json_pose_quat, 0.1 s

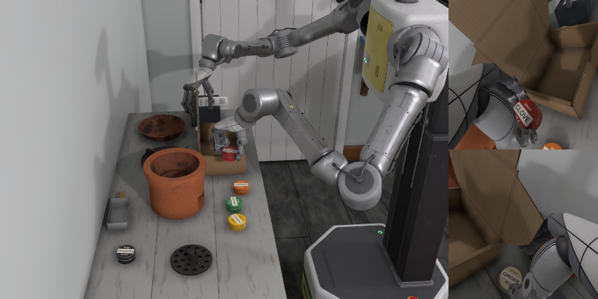R 670 -170 99, -14 23 -96, 86 51 0, 59, tips 12 13 134, 26 89 136, 7 89 135, -11 43 72. L 589 157 114, 0 0 -100, -80 60 0, 42, tips 14 -20 134, 26 -79 136, 7 -78 135, -11 -46 60. Base. Camera 656 1444 912, -3 -85 -52, -100 5 -2
{"right": {"position": [0.670, -0.170, 0.099], "rotation": [0.116, -0.490, -0.861, -0.064], "gripper": 0.059, "thumb": [0.012, 0.013, 0.134], "index": [0.026, 0.089, 0.136], "middle": [0.007, 0.089, 0.135], "ring": [-0.011, 0.043, 0.072]}, "left": {"position": [0.589, 0.157, 0.114], "rotation": [0.001, -0.448, 0.894, -0.001], "gripper": 0.042, "thumb": [0.014, -0.020, 0.134], "index": [0.026, -0.079, 0.136], "middle": [0.007, -0.078, 0.135], "ring": [-0.011, -0.046, 0.060]}, "base": [0.000, 0.000, 0.000]}

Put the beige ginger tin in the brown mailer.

{"right": {"ring": [-0.011, 0.043, 0.071]}, "left": {"position": [0.598, 0.104, 0.116], "rotation": [0.003, -0.433, 0.902, -0.003], "gripper": 0.027, "thumb": [0.015, -0.038, 0.130], "index": [0.025, -0.069, 0.134], "middle": [0.007, -0.070, 0.132]}}
